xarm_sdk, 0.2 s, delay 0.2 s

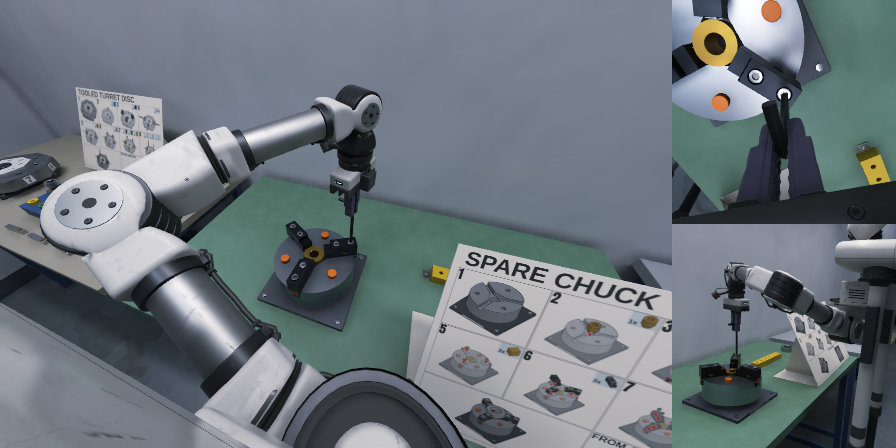R 644 140 264, 0 0 -100, 97 -23 0, 8. Base. Camera 247 29 613, 67 25 -70, 35 -94 0
arm.set_servo_cartesian([644.2, 139.9, 263.7, 180.0, 0.0, 76.5])
arm.set_gripper_position(59)
base.move(0.0, 0.0, 0.0)

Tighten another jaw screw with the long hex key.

arm.set_servo_cartesian([639.7, 139.1, 264.2, 179.9, 0.0, 131.7])
arm.set_gripper_position(0)
